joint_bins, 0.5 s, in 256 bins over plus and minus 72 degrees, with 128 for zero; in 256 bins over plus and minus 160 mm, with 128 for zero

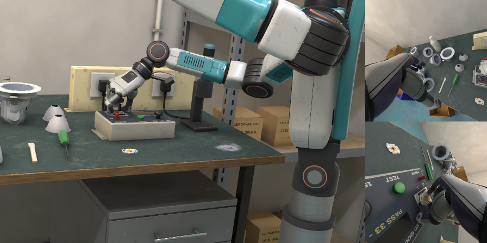R joints 41 44 -28 80 76 -63 -66, 620 -291 60, 31 -9 -95, 37 93 4, 15, tips 17 23 105, 17 72 105, 7 33 78, -8 30 70, -17 31 63. L joints 112 9 -74 78 68 -98 64, 586 -64 445, 0 0 -100, -100 0 0, 93, tips 15 10 122, 21 -103 119, 4 -105 123, -13 -106 119, -28 -102 98. Torso joints 368. Camera -27 1277 517, 26 -93 -26, -95 -30 11

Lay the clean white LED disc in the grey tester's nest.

129 127 128 127 128 128 127 43 128 125 129 128 131 128 128 128 128 128 128 129 128 128 127 128 128 128 128 128 128 128 255 128 128 128 128 128 128 128 128 128 128 128 128 128 128 128 128
